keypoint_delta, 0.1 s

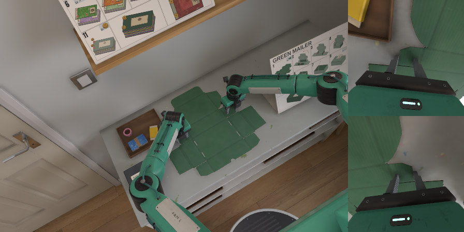R 131 1172 666, -5 100 -3, 87 6 49, 41. L -125 1172 521, 5 100 3, 87 -6 50, 41. Base. Camera 1186, -12 87 48, 99 14 0

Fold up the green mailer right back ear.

R519499472502499500494501496 L524499477498500497505500502 B500500500
